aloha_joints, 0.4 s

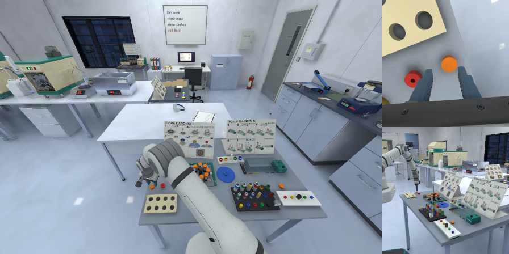R joints -61 62 80 -1 38 -121, 367 548 45, 1 -1 -100, -4 100 -1, 40. Torso joints 592. Base. Camera 7 175 857, 77 22 -60, 28 -96 0
[-1.064, 1.081, 1.400, -0.021, 0.660, -2.104, 0.36, 0.592, 0.000, 0.000, 0.000]

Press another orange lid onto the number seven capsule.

[-1.072, 1.109, 1.366, -0.002, 0.672, -2.126, 0.36, 0.592, 0.000, 0.000, 0.000]
